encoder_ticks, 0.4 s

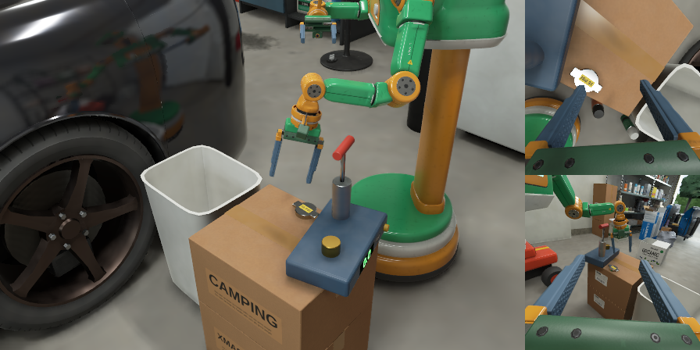R joints -13 38 9 105 -55 84 -87, 270 -99 738, 6 100 -7, 100 -6 3, 80. L joints 9 39 3 92 -146 88 85, 372 360 568, 23 8 -97, 97 -5 23, 80. Torso joints 570. Camera 403 1425 1294, 3 -83 -56, -100 -1 -5
1895,2483,2151,3242,1421,3009,1053,80,2148,2493,2086,3089,392,3054,3020,80,570

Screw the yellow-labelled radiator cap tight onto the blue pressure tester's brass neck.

1896,2483,2151,3242,1421,3009,1053,80,2207,2446,2039,2890,402,3015,3098,80,570
